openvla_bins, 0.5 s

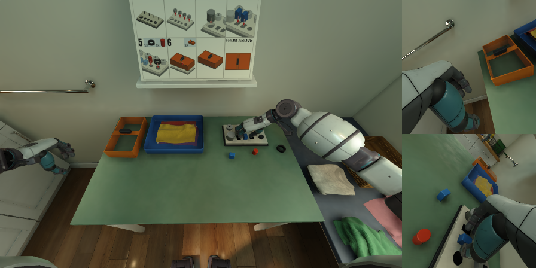R 252 5 805, -3 43 90, -100 -3 -2, 34, tips 22 30 153, 29 84 154, 6 83 155. L -549 115 584, 1 62 78, 26 75 -60, 56, tips 22 -19 154, 30 -96 155, 6 -96 155. Base. Head 0 52. Camera 693, 0 -61 -79

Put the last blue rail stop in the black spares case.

113 123 91 114 131 140 67 128 129 128 129 127 128 128 128 128 128 128 128 128 128 128 121 128 128 128 128 128 128 128 128 128 128 128 128 128 128
